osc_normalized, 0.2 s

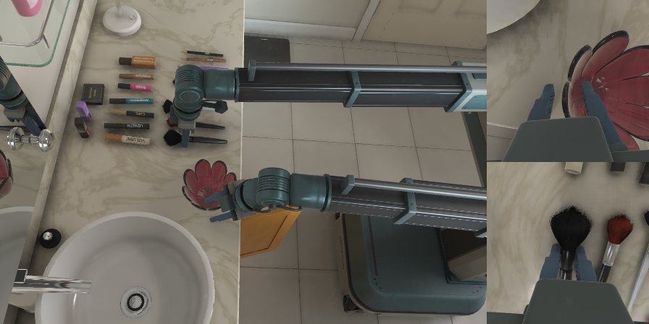R 932 -104 24, 7 0 -100, 5 -100 0, 18. L 849 105 54, 48 -11 -87, 34 -89 30, 36. Camera 858 443 971, -8 -46 -89, -100 -2 10

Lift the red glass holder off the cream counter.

[0.000, 0.000, 0.000, 0.000, 0.000, 0.000, 1.00, 0.000, 0.000, 0.000, 0.000, 0.000, 0.000, 1.00]
